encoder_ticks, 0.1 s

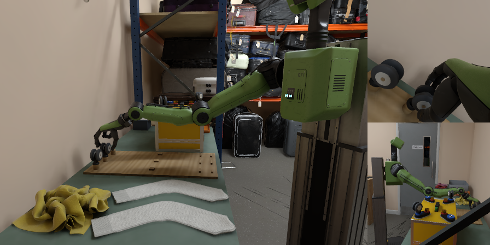R joints 51 25 46 -49 15, 729 -477 78, 19 -18 -96, 85 -46 26, 50, tips 15 14 124, 24 79 125, 6 79 125, -10 41 66. Torso joints 674. Base. Camera 793 569 391, -39 -90 -20, -92 40 0
2624,2333,2571,1489,2222,50,15,14,124,24,79,125,6,79,125,-10,41,66,674,0,0,2048

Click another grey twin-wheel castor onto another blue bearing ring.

2624,2333,2571,1489,2222,48,15,17,124,24,77,125,6,77,125,-10,41,65,674,0,0,2048
